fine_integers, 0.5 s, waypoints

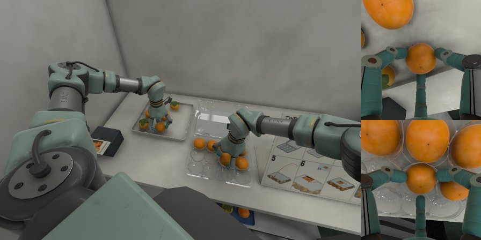R 477 105 32, 0 0 -100, 9 -100 0, 53, tips 0 -33 135, 30 17 137, -31 17 137. L 432 467 37, 0 1 -100, 50 -86 -1, 50, tips 0 34 146, 29 -17 147, -28 -16 147. Base. Head 39 46. Camera 89 54 624, 54 43 -72, 62 -78 0
47741,10472,3154,31363,1408,15,5252,0,-3299,13541,3024,1675,13680,-3084,1703,13750,43220,46712,3665,-30269,-8153,-11,5048,0,3359,14631,2885,-1662,14669,-2849,-1631,14665,0,0,0,6742,7986

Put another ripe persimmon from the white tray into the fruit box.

47442,9514,11103,31376,907,5,5819,0,-3654,13823,3248,1759,13969,-3253,1826,13938,43257,46705,3654,-30273,-8146,-6,3224,0,2704,14468,2012,-1120,14418,-1992,-1116,14411,0,4,-3,6725,7984
